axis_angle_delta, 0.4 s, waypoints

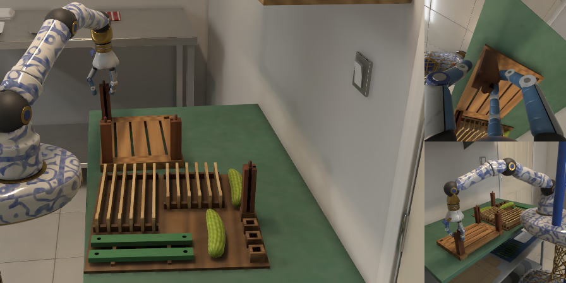R 316 576 147, 8 2 -100, 100 -2 8, 39, tips 0 -55 149, 13 5 146, -13 5 147. Base. Camera 334 -1552 956, 15 89 -43, 99 -16 2

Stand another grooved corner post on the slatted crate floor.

position: -0.1 0.0 0.0; gripper: 4.3; thumb: 0.0 -0.4 -0.2; index: -0.2 0.1 0.1; middle: 0.2 0.0 0.0
base: 0.0 0.0 0.0
